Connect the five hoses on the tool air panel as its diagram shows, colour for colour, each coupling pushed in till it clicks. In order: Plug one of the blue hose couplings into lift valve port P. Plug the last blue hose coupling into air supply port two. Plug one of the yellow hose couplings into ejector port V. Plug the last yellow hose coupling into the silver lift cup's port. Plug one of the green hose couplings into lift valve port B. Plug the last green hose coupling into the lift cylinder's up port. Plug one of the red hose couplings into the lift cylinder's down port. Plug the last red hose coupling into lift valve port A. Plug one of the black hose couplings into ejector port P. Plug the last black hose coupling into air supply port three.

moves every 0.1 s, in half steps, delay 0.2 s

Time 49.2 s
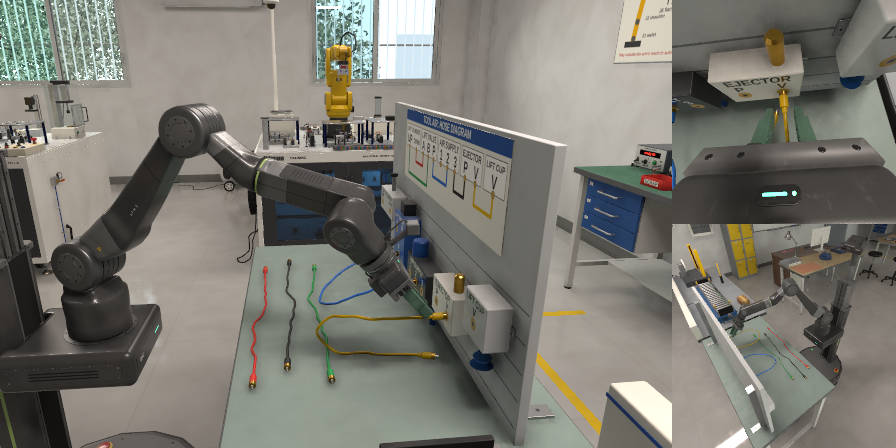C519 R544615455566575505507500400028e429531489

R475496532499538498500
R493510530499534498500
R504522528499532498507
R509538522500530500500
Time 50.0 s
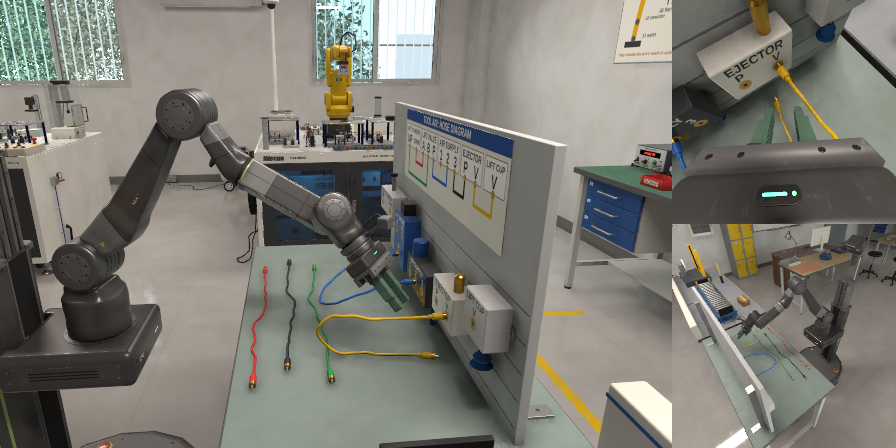C519 R536620464560575472458500409028e426527501

R498528501498500497500
R497514502498500497500
hold
R497500499
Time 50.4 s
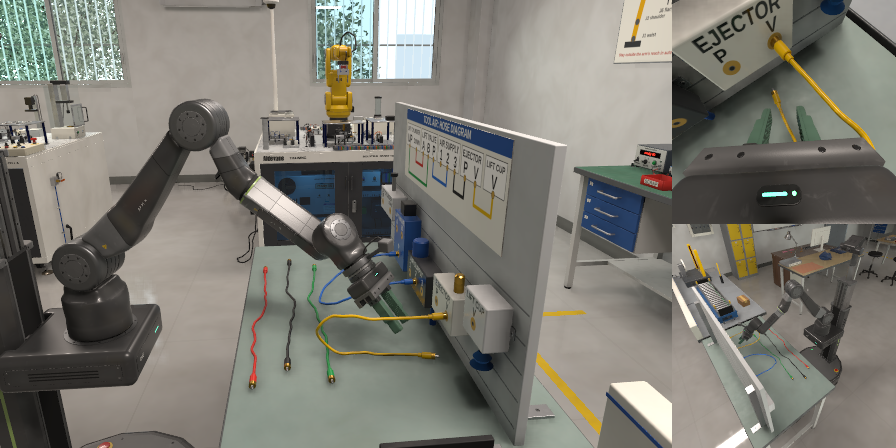C519 R536631465560574470456500410035e431532500

hold
R498498501
hold
hold
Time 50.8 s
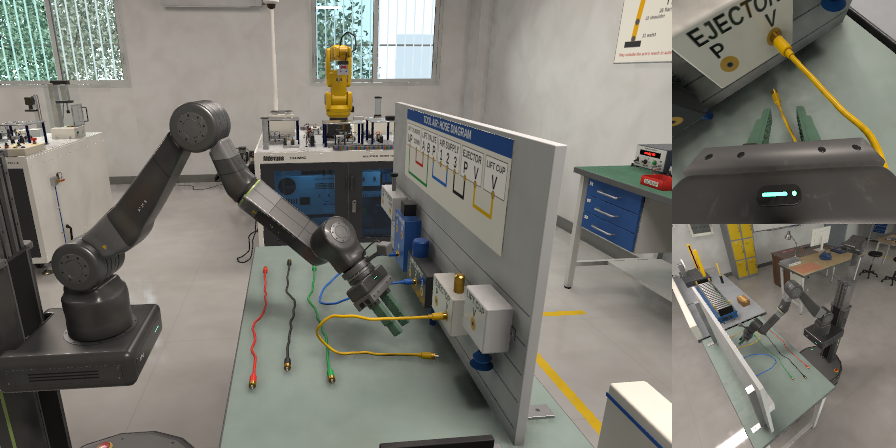C519 R536632465561574470456500410035e432532500

R500498500
R507500496502500503500
R515506498505500508500
R536514497503502505500
R552522493499504498500
R553536490
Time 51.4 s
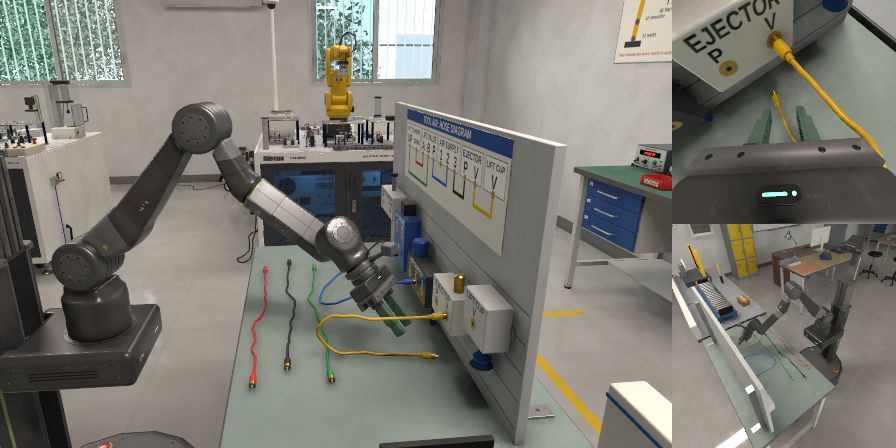C519 R538632464558576472456500410035e433533500

R544546491
R526548496499500498500
R508542497498500497500
R500524500
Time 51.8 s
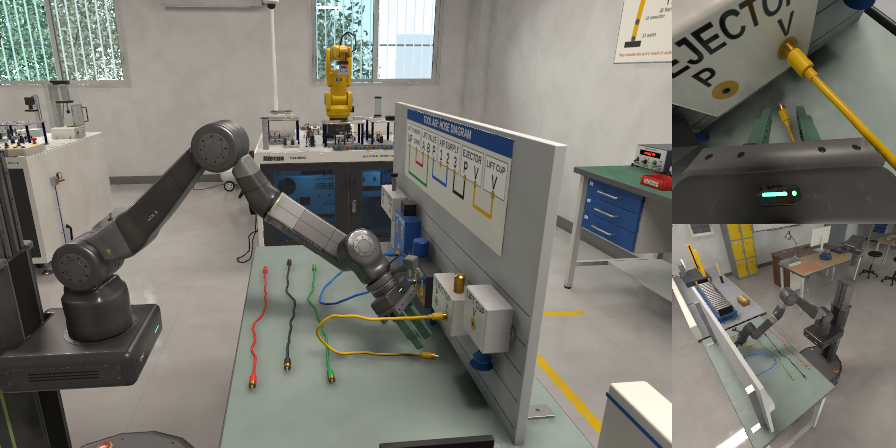C519 R549640463558576470454500411035e442544500

R498512501498500497500
hold
hold
hold
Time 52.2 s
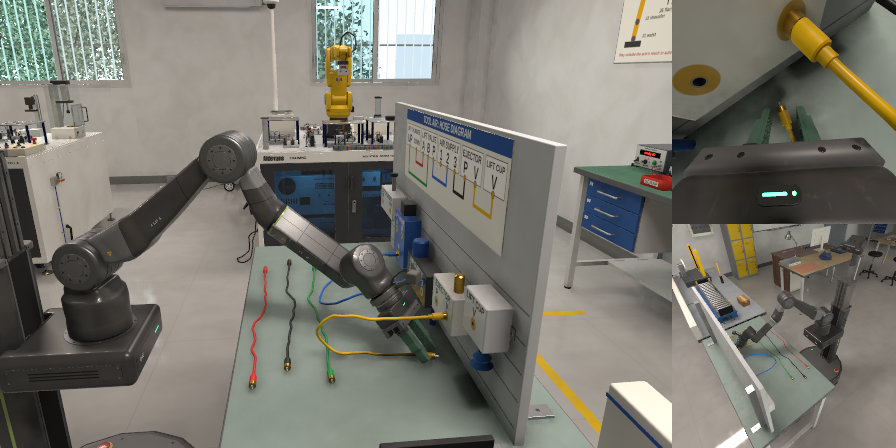C519 R551646462559574469454500411035e445548498

R498498501500500500465
hold
hold
hold
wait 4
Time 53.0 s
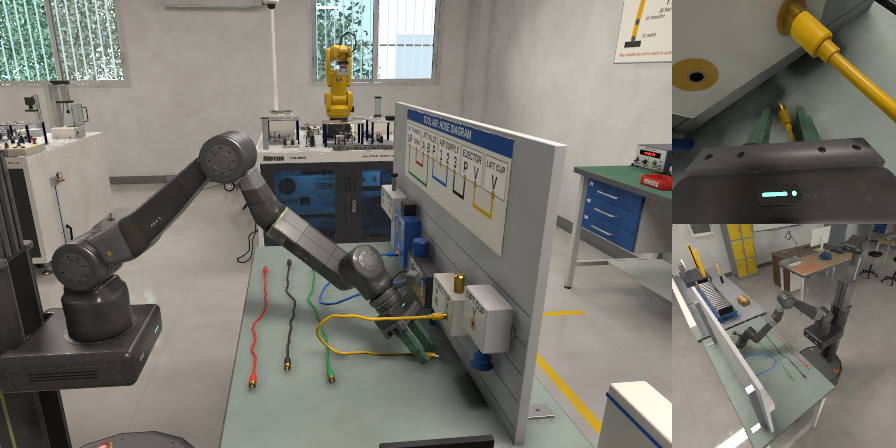C519 R550647463560574469454500411035e445548498

hold
hold
hold
hold
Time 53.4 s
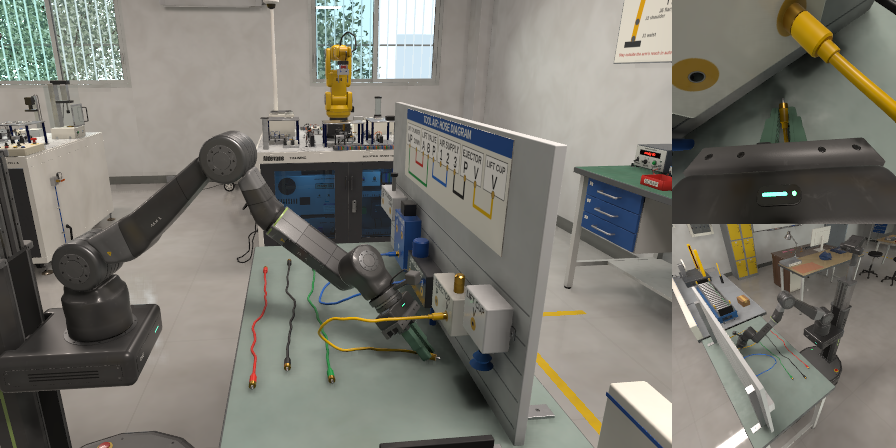C519 R551647463560574469454500411012e445548498

hold
R493494504
R486488508
R471474518503500505500
R455458526506500510500
R442432532505498508500
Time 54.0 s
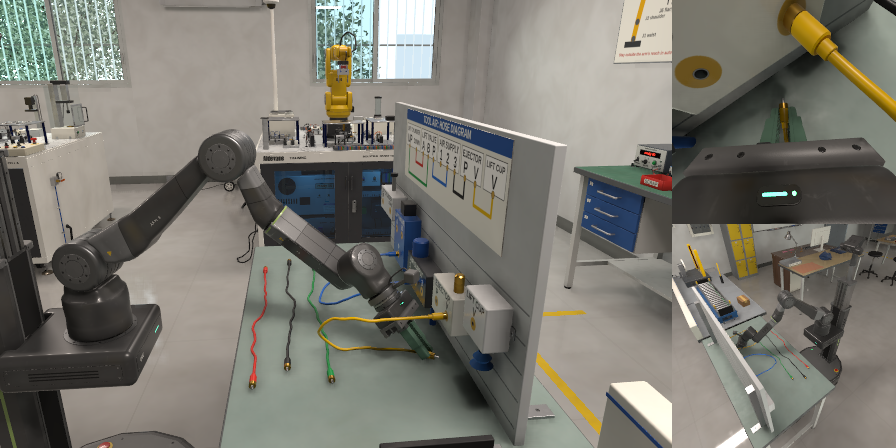C519 R549646463560574469454500411012e444547499

R436412526502496503500
R443402507499486498500
R455406485498476497500
R468420464498472497500
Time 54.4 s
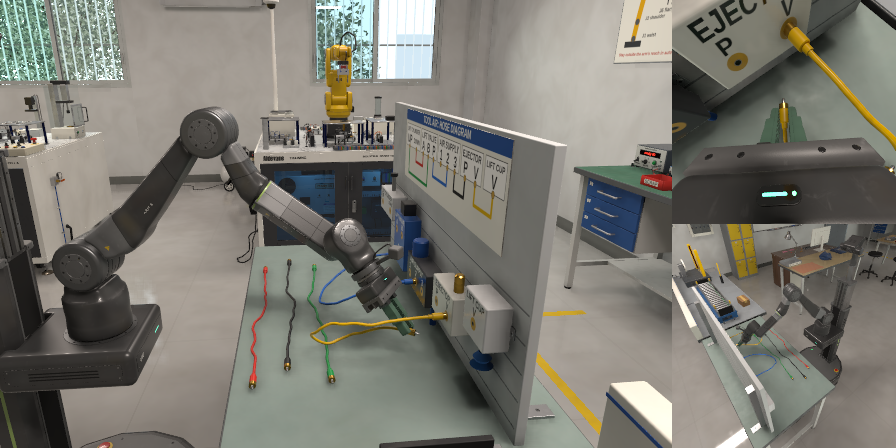C519 R538633468557577472456500410012e433533502

R476436451499474498500
R485448441499474498500
R490454431498470497500
R494462419498468497500
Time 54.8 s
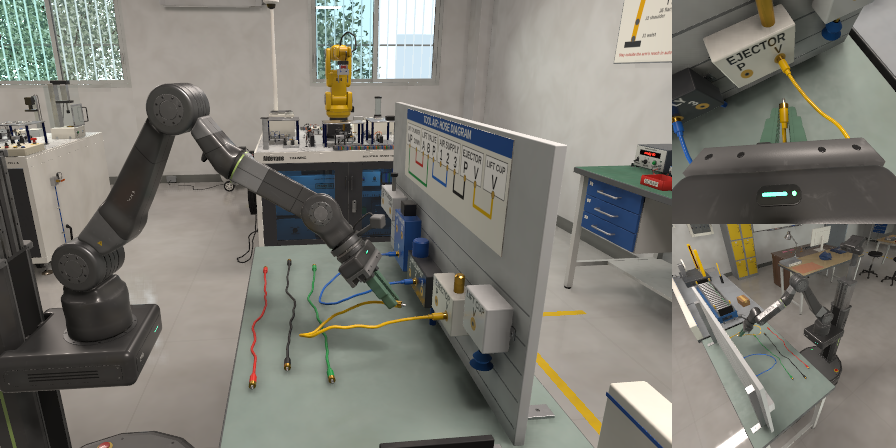C519 R532617463563576481471500404012e420523499

R501466407501466497500
R512474398501466497500
R521482395499470498500
R535494409500482500500
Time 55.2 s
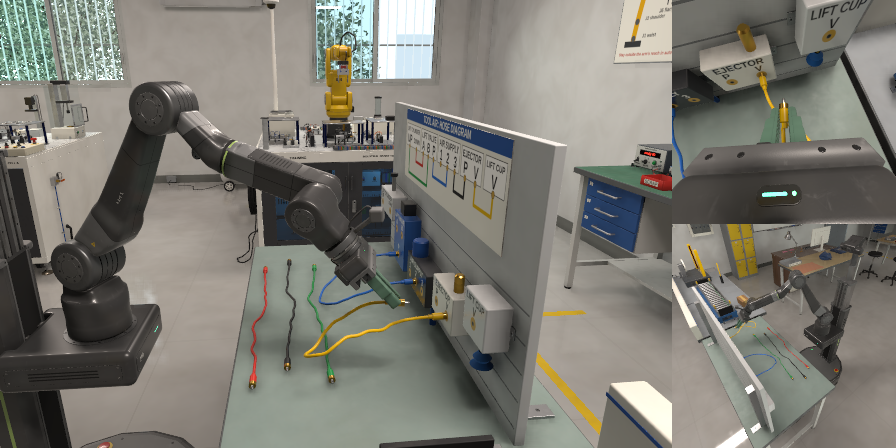C519 R531607445567574497495500400012e418523487

R546502431500492500500
R549504462
R541502486
R526498500
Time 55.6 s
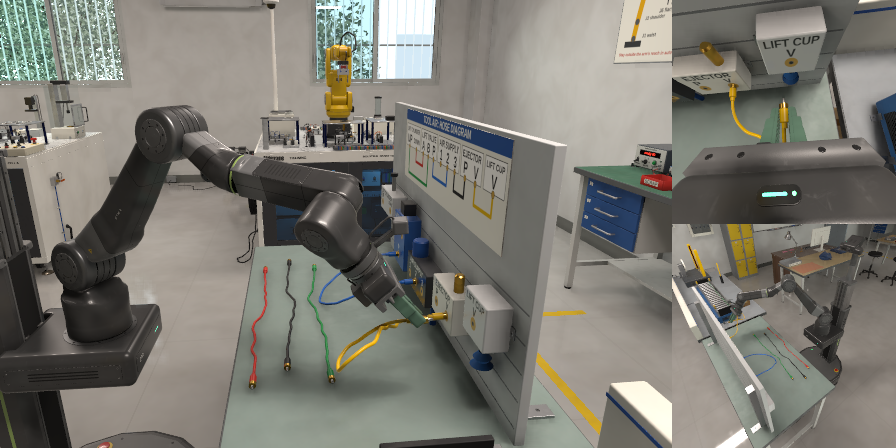C519 R539606425567574508510501401012e426535473

R513498501
hold
R499498503
hold
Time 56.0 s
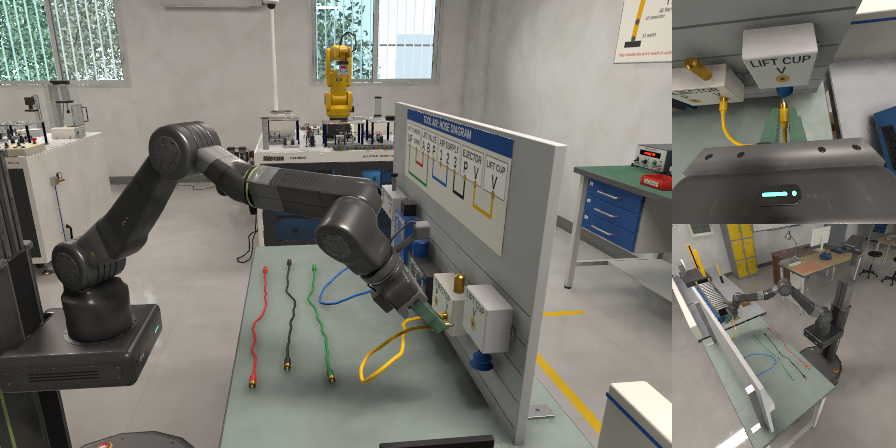C519 R545606423567574507510500401012e431540471

hold
hold
hold
hold
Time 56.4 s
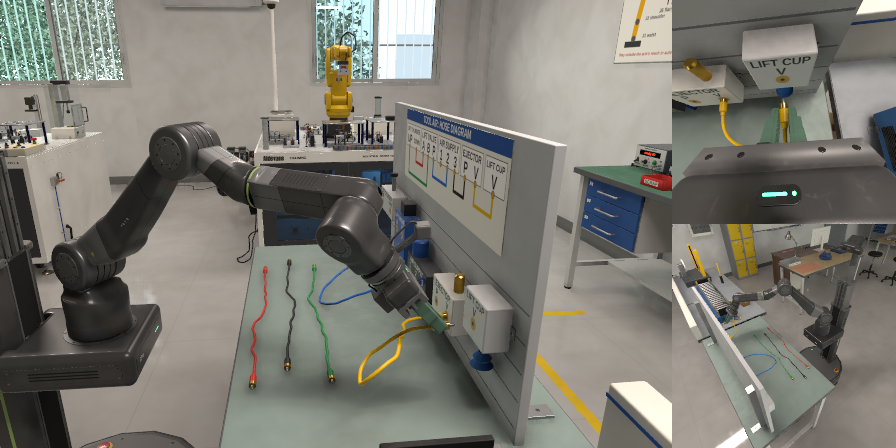C519 R546606423567574507510500401012e431540471

R504498502498500501500
R513496501
R520496502499498503500
R521496503
R518496503501498502500
R515496502
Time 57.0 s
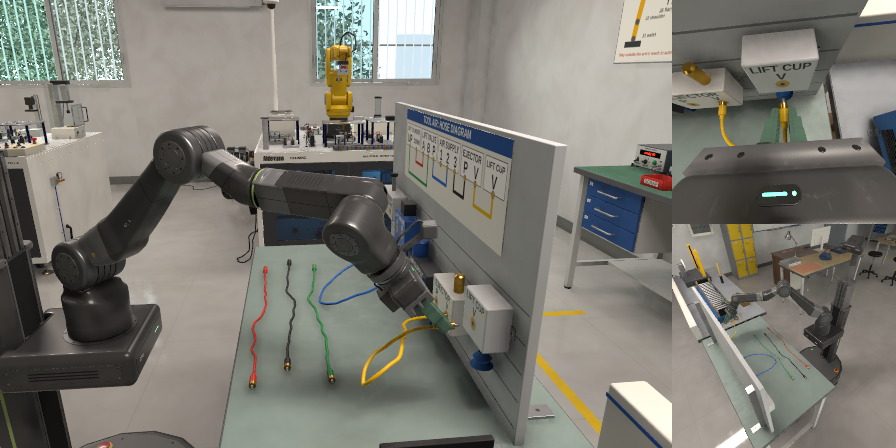C519 R548606423566575507511500401012e434543471

R513496501
R511498503498500501500
R511496503
R511498503500500500500
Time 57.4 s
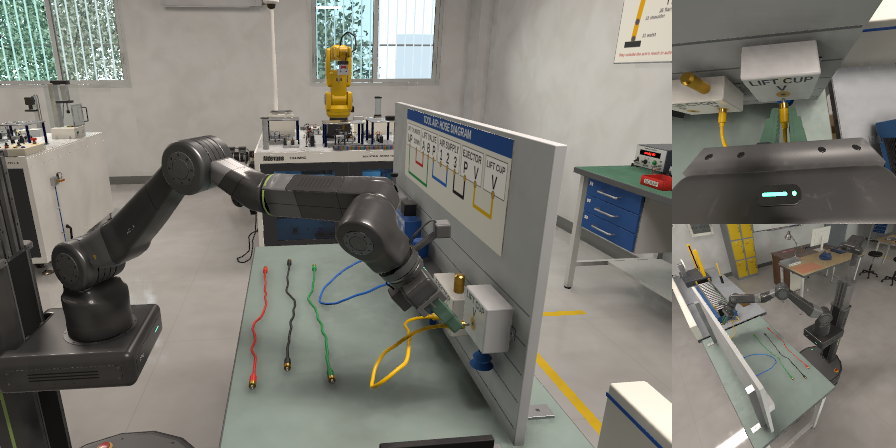C519 R552606424565575508512501401012e437547471

R511498503501500497500
R515498502
R518498503500500496500
R521498503
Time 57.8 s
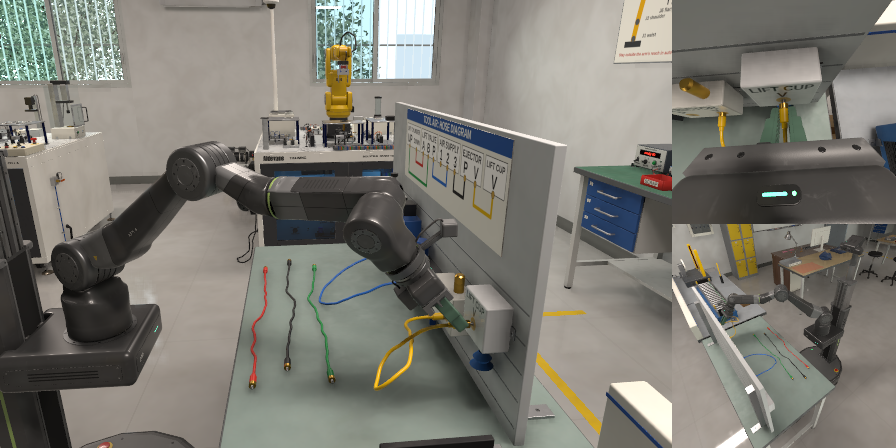C519 R554606424565576508512501401012e439550470

R525500503499502494500
R525500503
R525500503500502493500
hold
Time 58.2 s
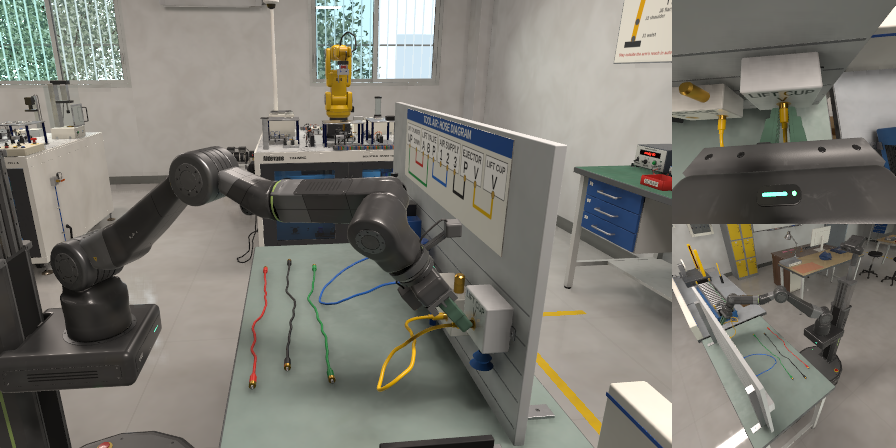C519 R556606424565576509512501401012e440552470

R527500502
hold
hold
R514498503498500497500
R501498502
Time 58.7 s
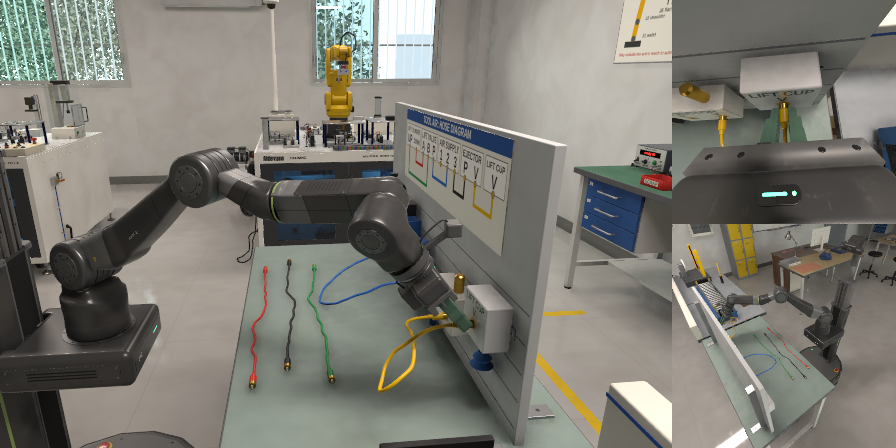C519 R556606424565576509512502401012e441553470

R496498500499500498500
R492498503
R492498503
hold
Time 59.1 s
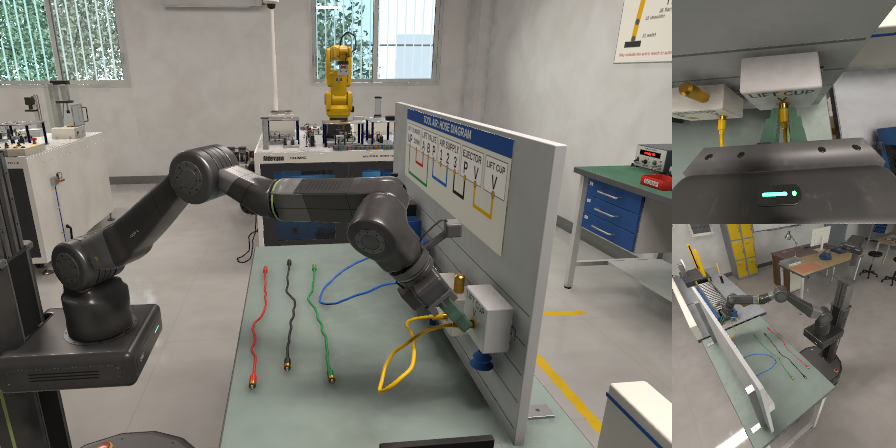C519 R556606424565576509512501401012e440551470

hold
R497496502500500500500 B500500500
hold
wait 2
R497496502500500500516
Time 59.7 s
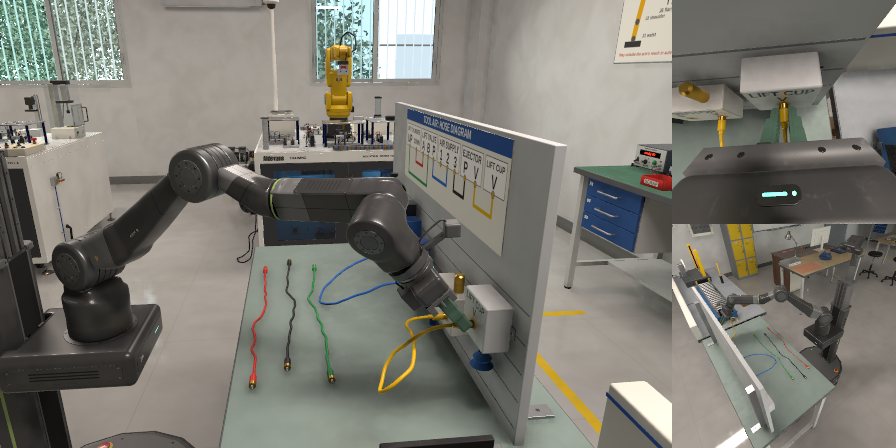C519 R556606424565575508512501401012e440550470

hold
hold
hold
hold
hold
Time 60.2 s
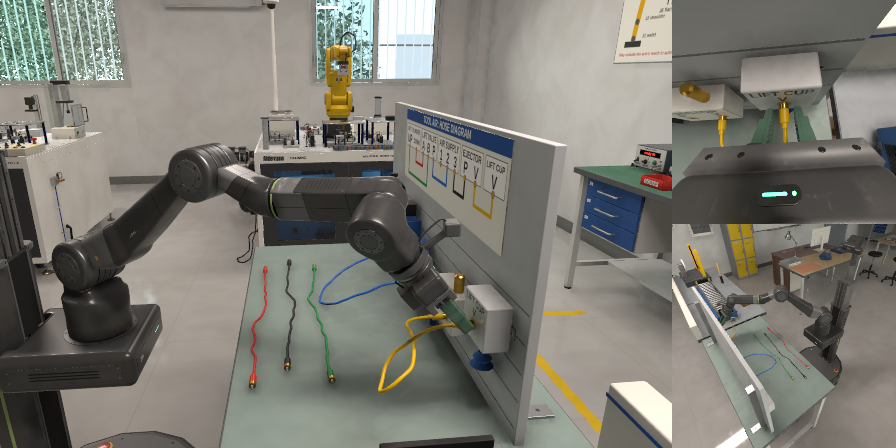C519 R556606424565575508512501401028e440550471

R494496501
R487492501
R472480501
R452460502498502501500
R435446505498508501500
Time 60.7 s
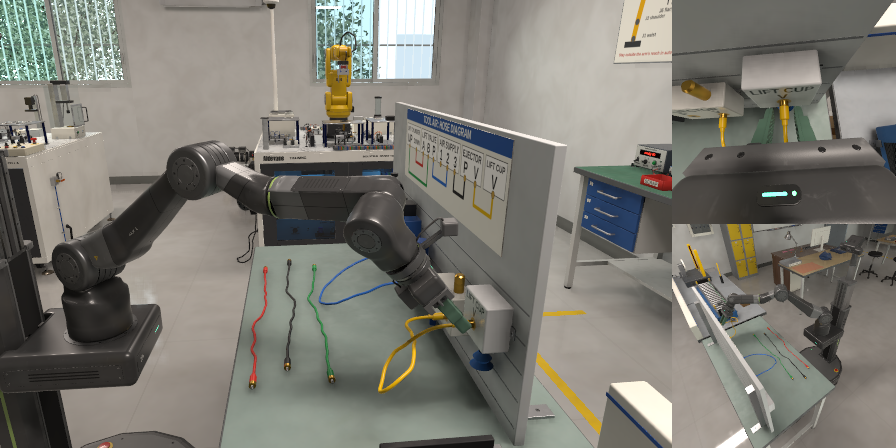C519 R554605424565575509512501401028e439549471

R425448516500520500500
R423462527501534502500
R425476535499546503500
R432490538499554503500
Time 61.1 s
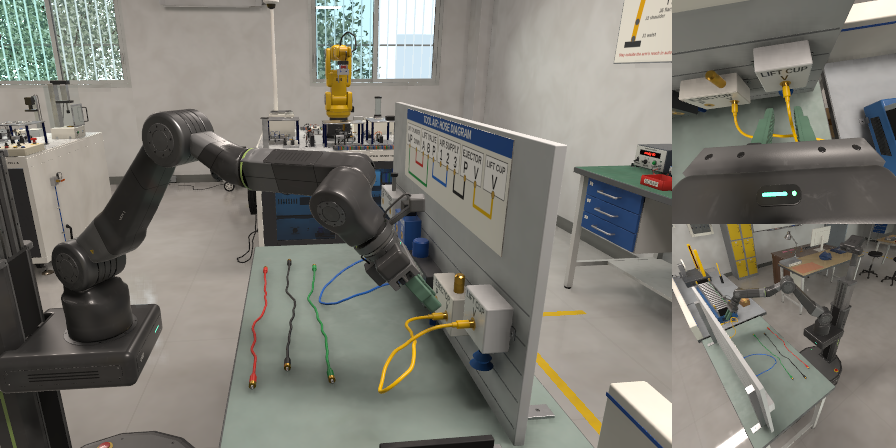C519 R540595425566575501501501400028e428535475

R437502539499556503500
R441510542501556502500
R445516544500554500500
R448520545500552500500
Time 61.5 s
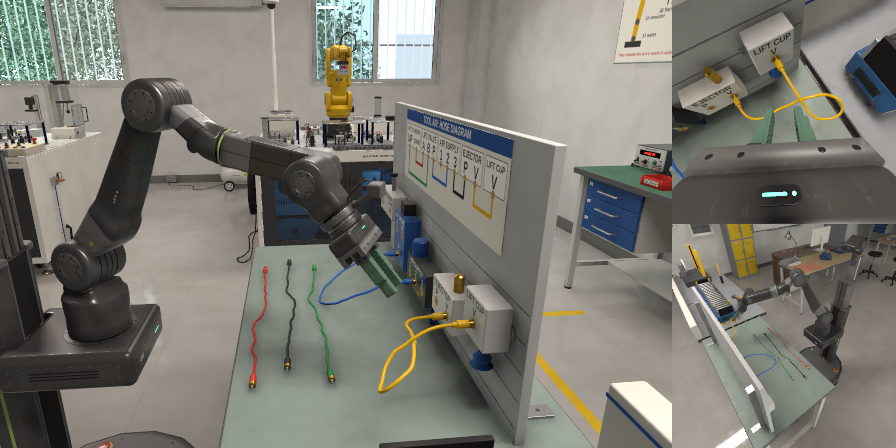C519 R526594433560577477463500407028e415520488

R448526545501554502500
R448532545500558500500
R448540545500560500500
R448546545500562500500
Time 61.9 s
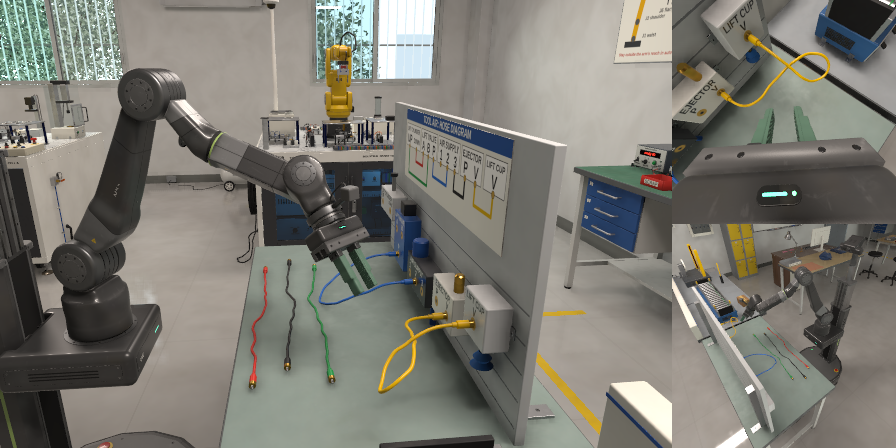C519 R514599442546577456430500429028e410516496

R449556543500564500500
R453568539500560500500
R460582530503550501500
R468588517503538501500
